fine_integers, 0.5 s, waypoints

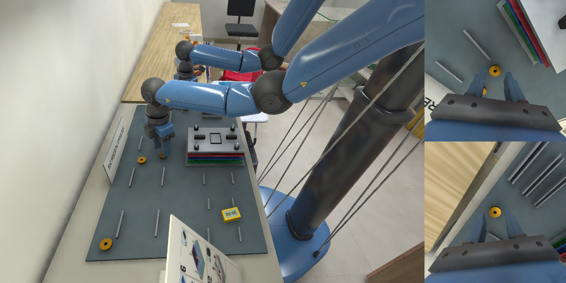R 503 -290 53, 0 0 -100, -77 64 0, 42. L 576 7 52, 0 0 -100, -65 76 0, 42. Base. Camera 470 555 593, -9 -73 -68, -100 6 6
50338,-29036,5343,-13305,28427,58,4210,57615,655,5169,10824,-29469,-31,4164,0,0,0

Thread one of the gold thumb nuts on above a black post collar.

50372,-29030,5201,-13297,28412,-26,4210,57562,701,5238,10695,-29518,-24,4164,-24,-64,-7
